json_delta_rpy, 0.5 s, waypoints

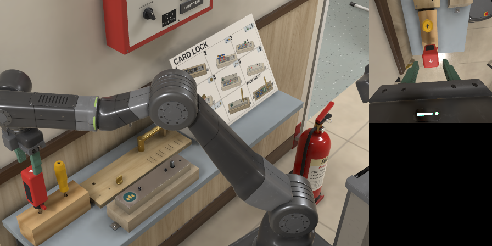R 510 478 252, 0 0 -100, -98 -18 0, 56. Base. Camera -528 786 1204, 62 -47 -63, -60 -80 1

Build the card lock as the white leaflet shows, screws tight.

{"arm": {"position": {"x": -0.3, "y": -0.3, "z": -69.8}, "rotation": {"roll": 0.0, "pitch": 0.0, "yaw": -0.5}}, "base": {"forward": -0.1, "left": -0.2, "turn_left": 0.0}}
